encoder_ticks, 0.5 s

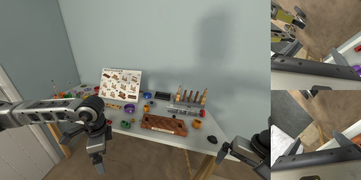R joints 53 65 -49 126 -99 103 -96, 349 -271 107, 1 0 -100, 50 87 0, 110. L joints 77 61 -79 137 -94 95 15, 299 200 107, 0 0 -100, 87 50 0, 110. Torso joints 372. Base. Camera 127 24 477, 87 23 -44, 26 -97 0
2647,2791,1487,3477,923,3221,952,110,2927,2742,1153,3611,976,3124,2223,110,372,0,0,2048

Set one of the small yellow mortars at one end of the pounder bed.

2647,2791,1487,3477,924,3222,952,110,2927,2742,1153,3611,977,3124,2223,110,372,136,0,2051
